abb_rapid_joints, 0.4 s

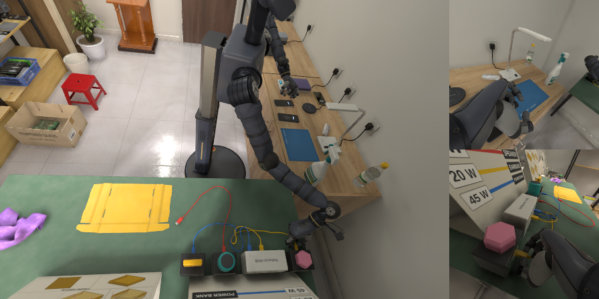R joints 34 16 28 60 -49 -102 132, 452 -616 29, 12 -44 -89, -96 -29 1, 0, tips 17 36 106, 18 58 108, 7 43 65, -10 41 57, -21 40 52. L joints 59 94 -100 139 -138 4 -100, 327 180 160, -9 -76 -64, -99 11 0, 13, tips 18 -27 106, 17 -67 108, 6 -44 74, -10 -40 66, -21 -39 60. Torso joints 776. Base. Camera 86 -864 917, -3 59 -81, 96 23 13
T_ROB_R: MoveAbsJ [34.1,16.1,27.8,59.9,-48.8,-102.3,132.3], vmax, fine, tool0;
T_ROB_R: g_MoveTo 0.2;
T_ROB_R: Set_thumb [17.3,35.5,105.6];
T_ROB_R: Set_index [18.5,57.8,108.0];
T_ROB_R: Set_middle [6.7,43.5,65.0];
T_ROB_R: Set_ring [-9.7,41.1,57.5];
T_ROB_R: Set_little [-21.5,40.4,52.1];
T_ROB_L: MoveAbsJ [58.5,94.0,-99.9,139.3,-138.4,3.6,-100.1], vmax, fine, tool0;
T_ROB_L: g_MoveTo 13.2;
T_ROB_L: Set_thumb [17.5,-27.3,106.5];
T_ROB_L: Set_index [17.3,-66.9,107.5];
T_ROB_L: Set_middle [6.3,-43.9,74.4];
T_ROB_L: Set_ring [-9.9,-40.3,66.1];
T_ROB_L: Set_little [-21.5,-38.7,59.7];
Set_torso [776.1];
Set_base [0.0,0.0,0.0];

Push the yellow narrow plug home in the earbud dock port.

T_ROB_R: MoveAbsJ [34.7,16.7,27.9,58.7,-48.7,-101.5,132.3], vmax, fine, tool0;
T_ROB_R: g_MoveTo 0.0;
T_ROB_R: Set_thumb [20.0,54.8,93.5];
T_ROB_R: Set_index [22.6,37.4,94.8];
T_ROB_R: Set_middle [6.7,44.5,63.2];
T_ROB_R: Set_ring [-10.6,42.2,56.0];
T_ROB_R: Set_little [-21.6,41.6,50.6];
T_ROB_L: MoveAbsJ [59.7,93.9,-101.0,139.4,-139.8,4.0,-98.7], vmax, fine, tool0;
T_ROB_L: g_MoveTo 13.1;
T_ROB_L: Set_thumb [17.5,-27.0,106.4];
T_ROB_L: Set_index [17.2,-66.7,107.5];
T_ROB_L: Set_middle [6.3,-43.9,74.6];
T_ROB_L: Set_ring [-10.0,-40.6,65.4];
T_ROB_L: Set_little [-21.1,-38.7,59.1];
Set_base [0.1,0.0,0.0];
